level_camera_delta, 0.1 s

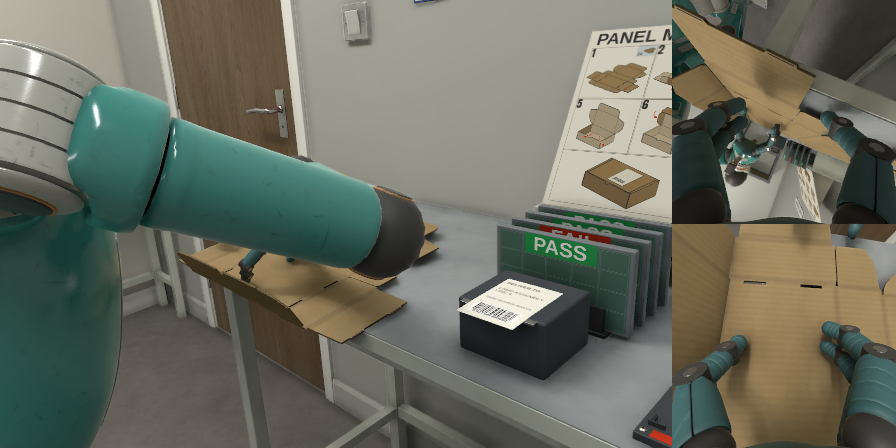R -159 368 939, -36 77 52, 69 -15 71, 83, tips 0 -51 145, 12 49 147, -12 49 146. L -238 354 1118, 33 66 -67, 66 34 67, 82, tips 0 50 145, 12 -49 146, -12 -49 147. Base. Camera 1192, -3 31 95, 100 9 0

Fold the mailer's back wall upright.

R499507498511501483499t500501500i500501500m500500500 L500507496500500500501t500501500i500500500m500500500 B500500500
